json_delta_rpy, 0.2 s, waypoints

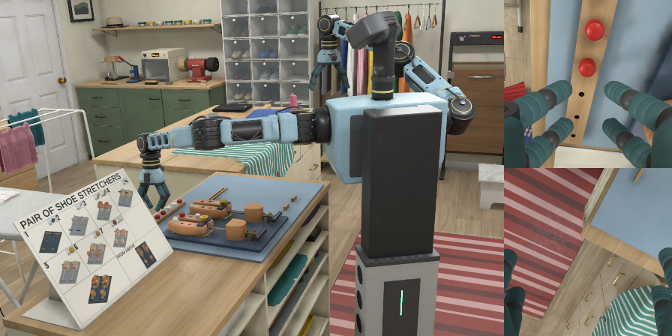R 465 58 1296, 1 1 -100, 0 100 1, 112, tips 19 -66 131, 19 66 131, -19 66 131, -19 -66 131. L 244 723 957, -14 3 -99, -31 -95 1, 25, tips 18 21 131, 19 -21 131, -19 -21 131, -19 21 131. Base. Camera -1408 498 1605, 95 -7 -31, -9 -99 -5

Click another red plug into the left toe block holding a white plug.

{"right": {"position": {"x": -0.7, "y": -0.3, "z": 0.1}, "index": {"index_x": 0.0, "index_y": -0.1, "index_z": 0.0}, "middle": {"middle_x": 0.0, "middle_y": -0.1, "middle_z": 0.0}, "ring": {"ring_x": 0.0, "ring_y": 0.1, "ring_z": 0.0}}, "left": {"position": {"x": -0.1, "y": 0.6, "z": -4.3}, "rotation": {"roll": 0.6, "pitch": -0.2, "yaw": -0.1}, "thumb": {"thumb_x": 0.7, "thumb_y": -0.5, "thumb_z": -0.2}, "index": {"index_x": 0.0, "index_y": -0.3, "index_z": 0.1}, "middle": {"middle_x": 0.0, "middle_y": -0.1, "middle_z": -0.1}, "ring": {"ring_x": 0.0, "ring_y": 0.1, "ring_z": -0.1}}, "base": {"forward": -0.2, "left": -0.1, "turn_left": 0.0}}
